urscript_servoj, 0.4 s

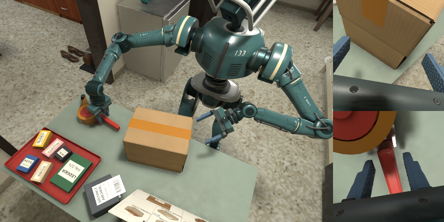R joints 58 67 -67 82 79 -80 -69, 468 -456 44, 2 1 -100, -99 14 -1, 44. L joints 45 56 -73 142 -160 46 44, 369 43 155, 56 -66 -50, -77 -64 -1, 110. Torso joints 476. Base. Camera 889 70 893, -57 -24 -79, -44 89 6
servoj([1.0077, 1.1658, -1.1757, 1.4253, 1.3833, -1.3947, -1.2024]) # right
rq_move(154) # right
servoj([0.7824, 0.9731, -1.2733, 2.4787, -2.7876, 0.8097, 0.7721]) # left
rq_move(0) # left
set_torso([0.476])
set_base([0.000, 0.000, 0.0000])

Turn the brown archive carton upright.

servoj([1.0813, 1.2606, -1.0863, 1.4933, 1.7311, -1.4447, -1.2517]) # right
rq_move(30) # right
servoj([0.7836, 0.9728, -1.2730, 2.4792, -2.7863, 0.8108, 0.7721]) # left
